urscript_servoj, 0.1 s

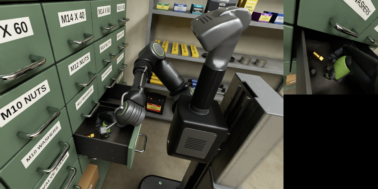R joints 134 15 75 120 -88 -95 145, 391 51 46, 20 10 -97, 72 -69 8, 40, tips 16 22 113, 26 78 114, 7 79 114, -12 46 64, -26 43 57. Torso joints 624. Camera 195 445 524, 11 -82 -56, -98 -19 9
servoj([2.3312, 0.2576, 1.3006, 2.0955, -1.5427, -1.6497, 2.5357])
rq_move(131)
set_thumb([0.016, 0.022, 0.113])
set_index([0.026, 0.078, 0.114])
set_middle([0.007, 0.079, 0.114])
set_ring([-0.012, 0.046, 0.064])
set_little([-0.026, 0.043, 0.057])
set_torso([0.624])

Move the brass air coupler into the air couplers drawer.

servoj([2.3038, 0.2415, 1.2637, 2.0480, -1.5650, -1.6238, 2.5299])
rq_move(130)
set_ring([-0.013, 0.046, 0.063])
set_little([-0.026, 0.043, 0.058])
